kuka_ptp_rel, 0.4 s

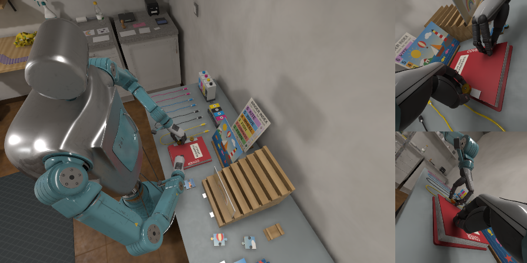R joints 41 27 -96 84 12 8 28, 322 55 37, 12 50 -86, 19 84 51, 0, tips 15 48 122, 24 52 126, 7 52 126. L joints 2 48 -48 119 5 -51 43, 315 191 44, 1 1 -100, -93 36 -1, 14, tips 14 -32 123, 24 -70 126, 6 -53 121. Torso joints 475. Base. Camera 362 -462 1020, 6 59 -80, 100 -8 1

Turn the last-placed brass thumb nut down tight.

R: PTP_REL {A1 0.01, A2 -0.06, A3 -0.01, A4 -0.02, A5 0.00, A6 -0.05, A7 0.00}
L: PTP_REL {A1 -5.11, A2 -6.98, A3 5.25, A4 3.53, A5 -9.86, A6 -13.22, A7 10.62}
L: GRIP(50.2)
L: SET_thumb({thumb_x 0.0, thumb_y 15.0, thumb_z 1.0})
L: SET_index({index_x -0.2, index_y -7.3, index_z -0.7})
L: SET_middle({middle_x 1.3, middle_y -30.4, middle_z 3.6})
